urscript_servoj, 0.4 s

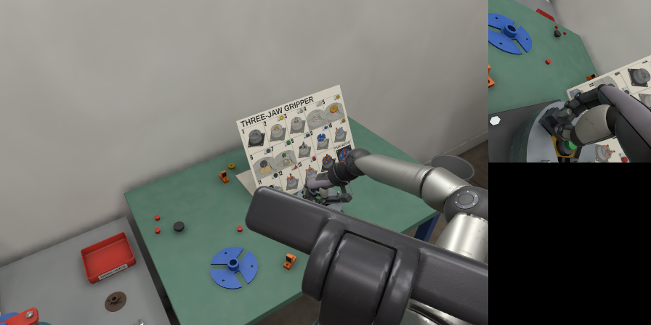R joints 132 49 31 85 -31 -41 -47, 561 -223 972, -2 1 -100, 68 73 -1, 11, tips 12 29 104, 19 52 105, 5 52 105, -8 36 47. Torso joints 753. Base. Camera -77 108 1721, 75 -16 -64, -25 -97 -5
servoj([2.2992, 0.8487, 0.5353, 1.4836, -0.5488, -0.7172, -0.8143])
rq_move(221)
set_thumb([0.012, 0.029, 0.104])
set_index([0.019, 0.052, 0.105])
set_middle([0.005, 0.052, 0.105])
set_ring([-0.008, 0.036, 0.047])
set_torso([0.753])
set_base([0.000, 0.000, 0.0000])

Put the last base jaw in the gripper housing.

servoj([2.2737, 0.8287, 0.5424, 1.4437, -0.5201, -0.7601, -0.8002])
rq_move(255)
set_thumb([0.013, 0.048, 0.097])
set_index([0.018, 0.042, 0.101])
set_middle([0.004, 0.041, 0.100])
set_ring([-0.008, 0.035, 0.047])
set_base([0.000, 0.000, -0.0007])
